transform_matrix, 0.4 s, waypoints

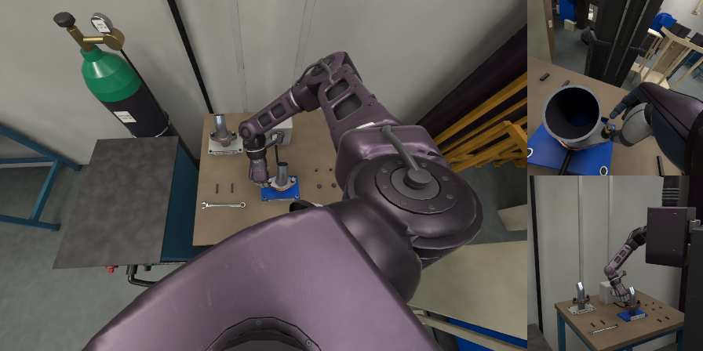R 312 -186 96, -22 -26 -94, -76 65 -1, 7, tips 1 25 103, 13 52 106, 5 37 63, -8 34 55, -18 33 50. Base. Head -32 66. Camera 105 -31 735, 34 -22 -91, -53 -85 0
matrix: -0.615 -0.758 -0.217 0.312 -0.712 0.653 -0.260 -0.186 0.339 -0.005 -0.941 0.096; gripper: 0.007; thumb: 0.001 0.025 0.103; index: 0.013 0.052 0.106; middle: 0.005 0.037 0.063; ring: -0.008 0.034 0.055; little: -0.018 0.033 0.050
base: 0.000 0.000 0.000
head: -0.560 1.151

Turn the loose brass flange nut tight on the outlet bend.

matrix: -0.614 -0.757 -0.224 0.330 -0.710 0.654 -0.262 -0.185 0.344 -0.002 -0.939 0.095; gripper: 0.005; thumb: 0.014 0.027 0.104
base: 0.000 0.000 -0.002
head: -0.558 1.150
